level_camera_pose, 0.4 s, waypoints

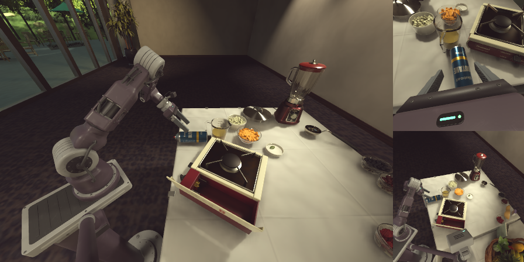R -56 444 598, 67 73 -12, 1 -18 -98, 90. Camera 548, 0 63 78, 100 0 0
R486611399567573488501482402090

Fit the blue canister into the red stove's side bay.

R494625396567573487500482402082
